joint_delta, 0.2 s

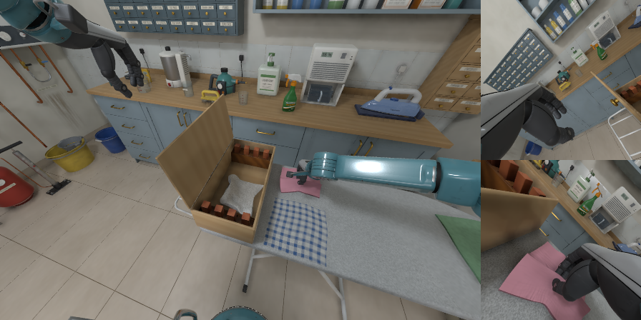R joints 91 36 -110 95 42 -58 87, 574 -187 895, 2 0 -100, 99 -11 2, 7, tips 16 41 120, 20 61 123, 4 65 123. L joints 106 61 -60 113 72 -92 46, 501 296 1268, 21 0 -98, -98 0 -21, 30, tips 15 -24 124, 21 -69 126, 4 -69 126. Torso joints 334. Base. Head 6 43. Camera 142 8 1395, 73 7 -68, 10 -99 0

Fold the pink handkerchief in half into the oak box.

R499499500499500501500493t500502500i500498500m500497500 L500499500499500500500501t500500500i500501500m500500500
